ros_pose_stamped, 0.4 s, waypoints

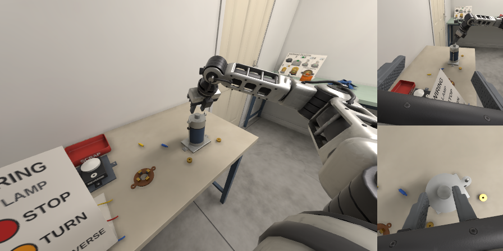R 524 -313 210, 49 -6 -87, -10 -99 1, 40. L 331 315 444, 46 -87 -18, -87 -40 -29, 110. Base. Head -29 36. Camera 116 -42 475, 71 -39 -59, -49 -87 0
right_pose: {position: {x: 0.5244, y: -0.3126, z: 0.2096}, orientation: {x: 0.965, y: -0.049, z: 0.257, w: 0.019}}
right_gripper: {position: 0.0397}
left_pose: {position: {x: 0.3313, y: 0.3150, z: 0.4442}, orientation: {x: 0.591, y: -0.491, z: 0.590, w: 0.247}}
left_gripper: {position: 0.1100}
base: {forward: 0.0000, left: 0.0000, turn_left: 0.000}
head: {pan: -0.507, tilt: 0.627}

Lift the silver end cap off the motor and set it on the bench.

right_pose: {position: {x: 0.5286, y: -0.3173, z: 0.1796}, orientation: {x: 0.960, y: -0.095, z: 0.262, w: 0.024}}
left_pose: {position: {x: 0.3315, y: 0.3146, z: 0.4439}, orientation: {x: 0.591, y: -0.491, z: 0.590, w: 0.248}}
base: {forward: -0.0001, left: 0.0000, turn_left: 0.000}
